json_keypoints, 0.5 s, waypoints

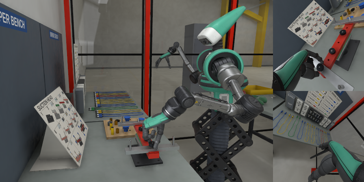R 377 -481 304, 0 0 -100, 100 0 0, 96, tips 15 -12 123, 21 106 124, 4 106 125, -13 107 122, -28 104 102. L 348 630 112, 2 0 -100, -99 12 -2, 5, tips -2 -33 124, 32 -62 125, 7 -44 70, -10 -42 61, -22 -40 56. Base. Camera 279 1348 463, 18 -96 -20, -98 -18 1
{"right": {"points": [376.4, -480.0, 423.8, 318.7, -480.8, 303.6, 434.7, -480.3, 303.9], "thumb": [15.0, -12.0, 123.1], "index": [21.1, 105.7, 124.2], "middle": [4.0, 106.3, 125.3], "ring": [-12.5, 106.7, 121.6], "little": [-28.1, 104.4, 102.2]}, "left": {"points": [345.1, 630.1, 231.9, 335.4, 631.6, 111.7, 360.4, 628.6, 112.2], "thumb": [-2.2, -33.1, 124.0], "index": [31.6, -62.2, 125.3], "middle": [6.6, -44.4, 69.7], "ring": [-9.7, -42.0, 61.5], "little": [-21.6, -40.3, 56.1]}, "base": [0.0, 0.0, 0.000]}

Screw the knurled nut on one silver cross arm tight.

{"right": {"points": [376.3, -480.0, 423.8, 318.6, -480.8, 303.7, 434.6, -480.3, 304.0], "thumb": [14.9, -12.0, 123.1]}, "left": {"points": [345.0, 630.0, 232.2, 331.0, 632.0, 111.8, 364.6, 627.9, 112.6], "thumb": [15.2, -28.5, 123.2], "index": [15.2, -66.5, 124.6], "middle": [6.6, -44.4, 69.8], "ring": [-9.7, -42.0, 61.6], "little": [-20.8, -40.4, 55.4]}, "base": [-0.2, 0.1, 0.000]}
